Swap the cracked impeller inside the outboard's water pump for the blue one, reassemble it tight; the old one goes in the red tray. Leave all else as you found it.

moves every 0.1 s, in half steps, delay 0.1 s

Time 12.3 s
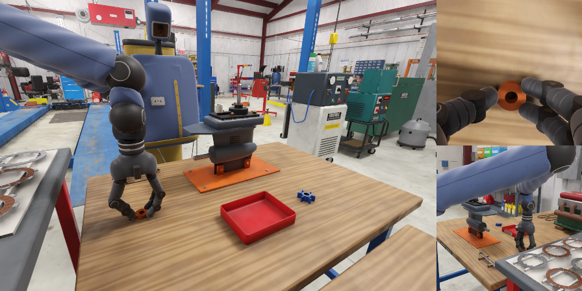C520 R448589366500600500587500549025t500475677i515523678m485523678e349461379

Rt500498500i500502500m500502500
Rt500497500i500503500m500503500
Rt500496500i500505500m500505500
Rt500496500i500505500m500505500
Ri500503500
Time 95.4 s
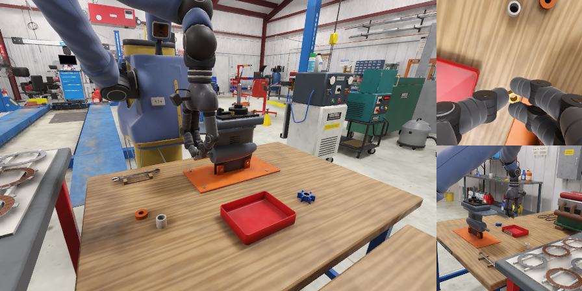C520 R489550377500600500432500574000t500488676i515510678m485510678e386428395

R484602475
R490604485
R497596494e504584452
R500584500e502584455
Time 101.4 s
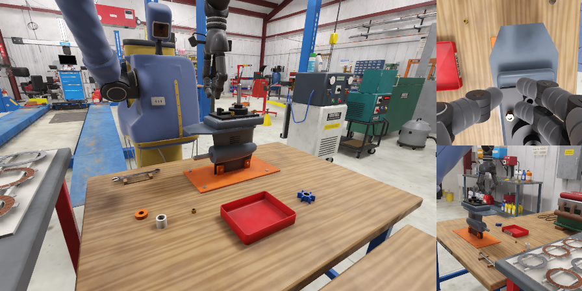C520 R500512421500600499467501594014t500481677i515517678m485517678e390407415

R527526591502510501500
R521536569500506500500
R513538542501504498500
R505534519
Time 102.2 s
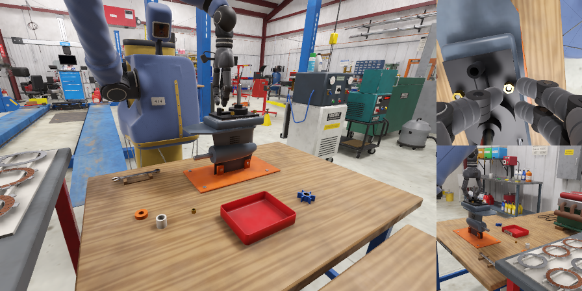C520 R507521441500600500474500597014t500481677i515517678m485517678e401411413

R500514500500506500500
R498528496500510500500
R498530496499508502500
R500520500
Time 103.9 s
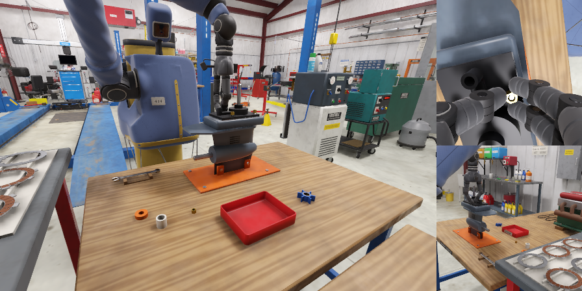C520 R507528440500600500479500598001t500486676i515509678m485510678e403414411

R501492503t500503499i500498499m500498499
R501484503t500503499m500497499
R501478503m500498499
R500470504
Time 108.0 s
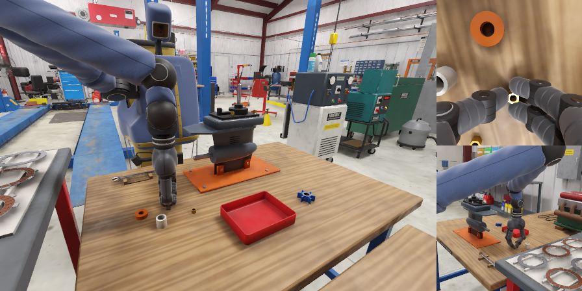C520 R465589377500600500479500598000t500488676i515509677m485510678e367456378

Rt500499500i500499500m500499500
Rt500498500i500502500m500502500
Rt500497500i500503500m500503500
Rt500496500i500504500m500505500
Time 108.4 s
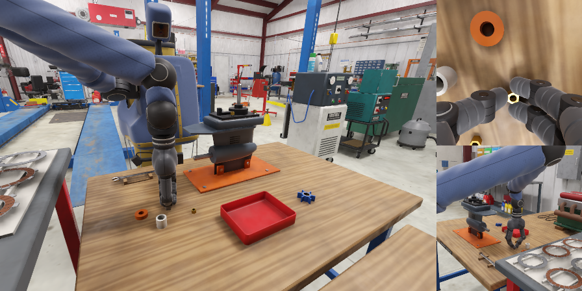C520 R465589377500600500479500598002t500487676i515511678m485511678e367456378

Rt500495500i500504500m500505500
Rt500495501i500504500
Rt500496501m500504501
R501492503i500501500
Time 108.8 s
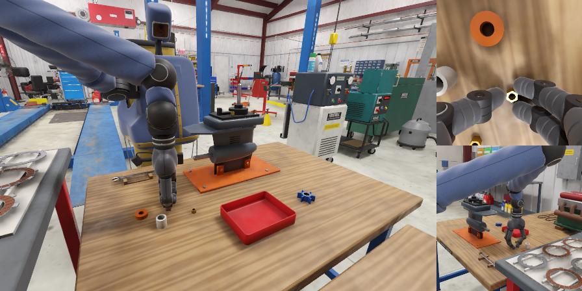C520 R465589377500600500479500598010t500483675i515515678m485515677e367456378

R501478503t500497501m500502500
R501452503t500499500i500501500m500501500
R501422503t500501500e483462518
R504400505500504500500t500501500i500502500e483450525
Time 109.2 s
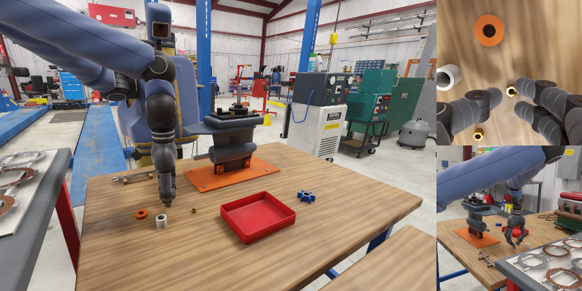C520 R465581377500600500479500598013t500481676i515516678m485517678e365452381

R508390509500508500500e486446529
R515388513500510500500e495448529
R524388518500512500500e504448530
R530390524501514503500e515450529
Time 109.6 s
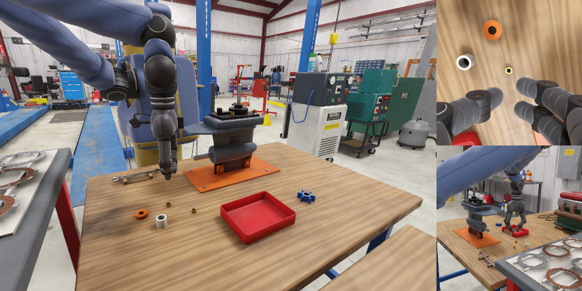C520 R468558380501600500486500599013t500482676i515517678m485517678e363440387

R536394530501514503500e522452531
R542398535499514502500e529452530
R548402541500516500500e537436544
R553406544500518500500e545426555
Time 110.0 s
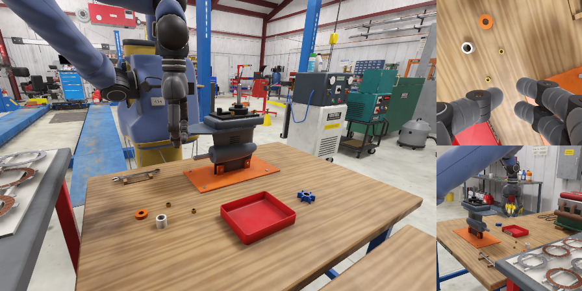C520 R475539385500600500495500600013t500482676i515517678m485517678e367432392

R557410549500518500500e548438550
R560414552500518500500e550450542
R563420554502520501500e555442554
R567426556502520501500e560444557
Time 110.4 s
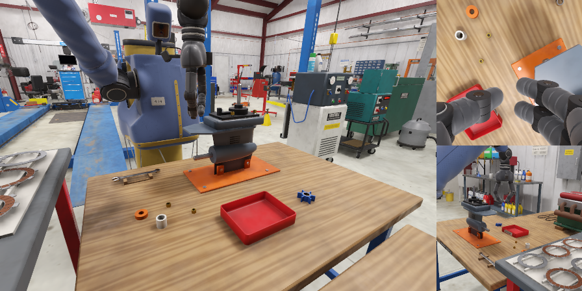C520 R487521395500600500509500600013t500482676i515517678m485517678e376418403

R571430561500518500500e560458548
R576434561500518500500e563474535
R576440564500518500500e566476537
R578448565500518500500e569464557
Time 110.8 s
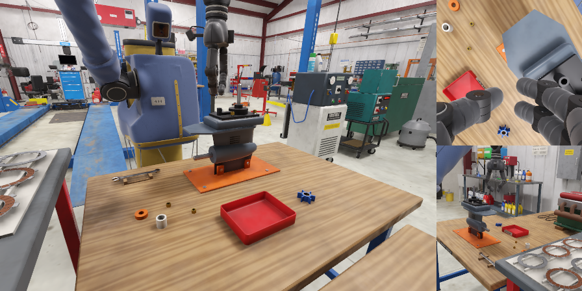C520 R502507407500600500522500597013t500482676i515517678m485517678e389407415

R581454569500518500500e571466561
R583462572500518500500e575482547
R586476572500516500500e577498530
R585494569499514497500e579508522
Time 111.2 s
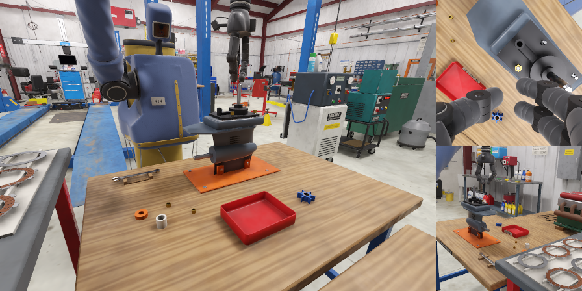C520 R518498421499600500535500594013t500482676i515517678m485517678e404401427

R582514570499514497500e580518513
R571540561500512500500e573530497
R554566547500510500500e561540477
R533580530501508498500e543546465
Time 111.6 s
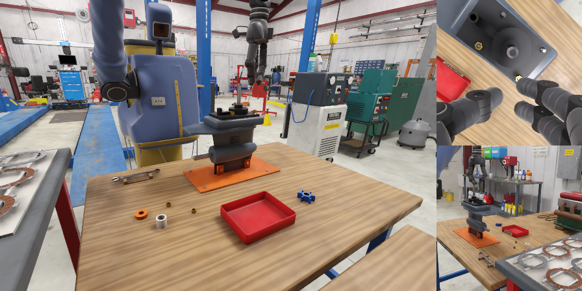C520 R536506435499600500544501590013t500482676i515517678m485517678e424405430

R513580514501506498500e524544458
R503566506
R500546504
R501526503
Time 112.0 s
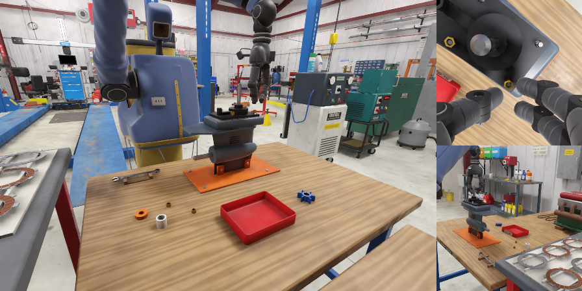C520 R538520437500600500547500588013t500482676i515517678m485517678e428412423

hold
hold
R501498503
hold
R499508502
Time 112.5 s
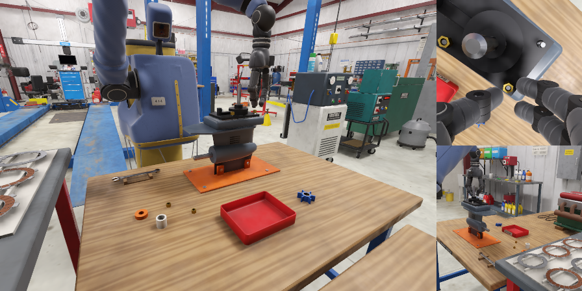C520 R538522437500600500547500588013t500482676i515517678m485517678e428413422

R496522500500498500500
R494530499
R497526501
R500514504
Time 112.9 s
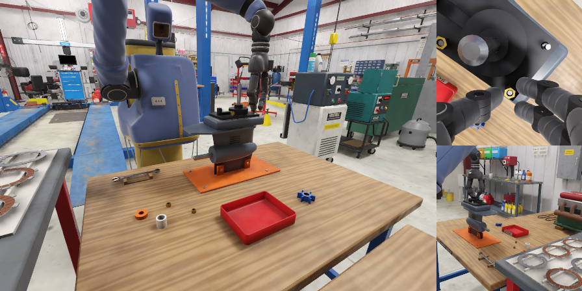C520 R537525436500600500546500589013t500482676i515517678m485517678e428415420

R500504504
hold
hold
hold
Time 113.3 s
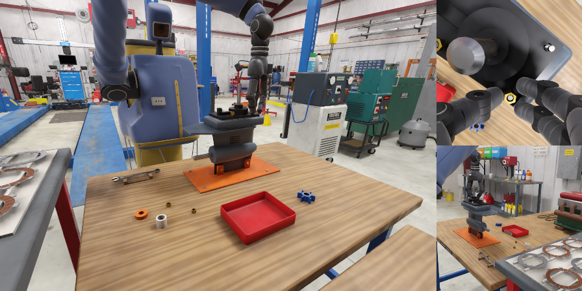C520 R537528436500600500546500589013t500482676i515517678m485517678e429416419

R502498501t500504500i500496500m500496500
R500498500
Rt500504500i500496500m500495500
Rt500504500i500496500m500495500
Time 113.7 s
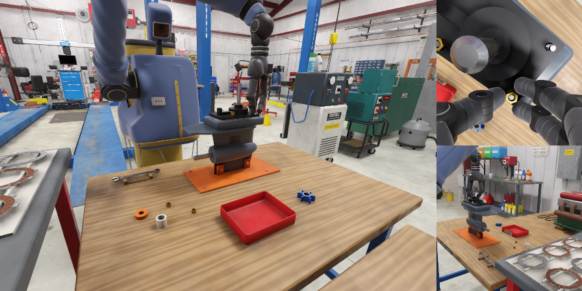C520 R536528436500600500546500589006t500485676i515514678m485513678e428417419

Rt500504500i500496500m500495500
Rt500499500i500496500m500495500
Ri500496500m500496500
R502496504t500502500i500500499m500499500
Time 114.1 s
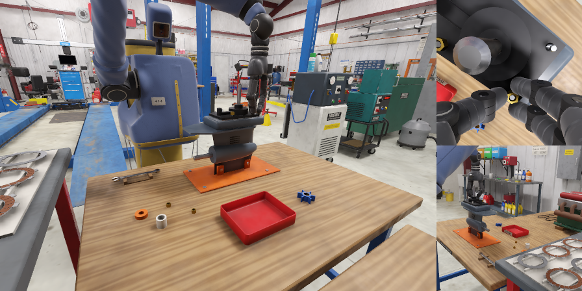C520 R536528436500600500546500589001t500485677i515510678m485509678e429416419

R501492503498498499500t500506498i500499499m500498498
R501486503
R500478504m500498499
R501470503t500503500e498484515
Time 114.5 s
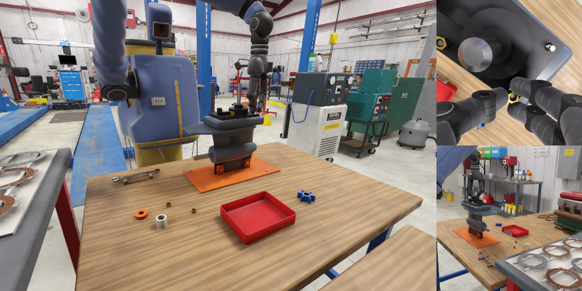C520 R537525436500600500545500589000t500488676i515510677m485509678e428415420

R501466503
R501476503t500502499
hold
R502498501
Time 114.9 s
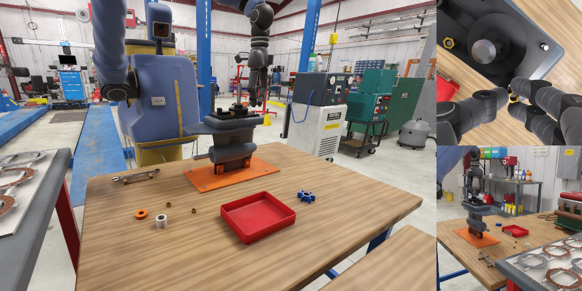C520 R536521436500600500545500589000t500488677i515510678m485509678e427412422

hold
R502494504
R504480498
R510470487
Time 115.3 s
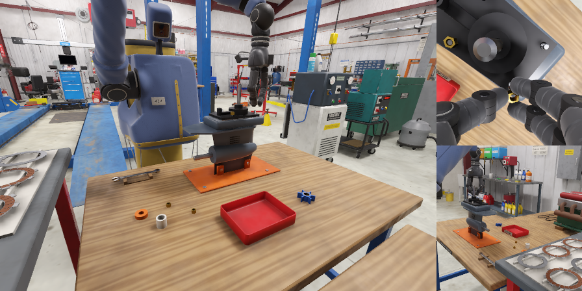C520 R537520436500600500545500589000t500488676i515510678m485509678e427412422

R520484468
R533510450
R541544436e544532491
R543568432e549544482
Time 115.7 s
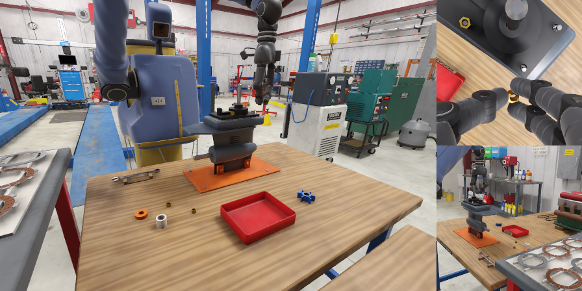C520 R542519428500600500545500589000t500488676i515510678m485509678e429413423

R538584437e548554472
R534594444t500503499e547562467
R529600452i500497499e542564466
R525604459
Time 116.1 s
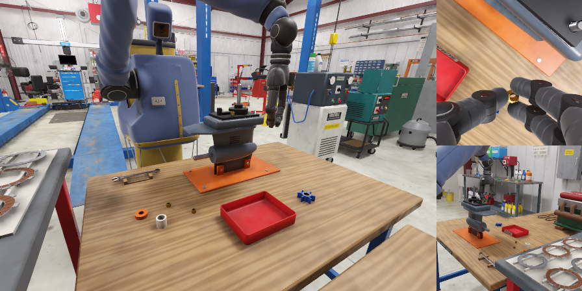C520 R549537414500600500545500589000t500488676i515510678m485509678e439423419

R521608466
R518610473
R512614479e534570469
R508612486e532568472
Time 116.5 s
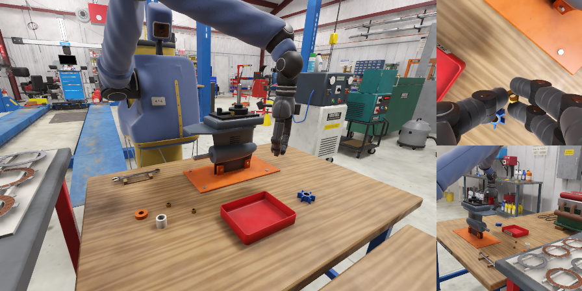C520 R554563406500600500545500589000t500488676i515510677m485509678e448440410

R506606494e528566475
R503598499
R501578503
R498556503
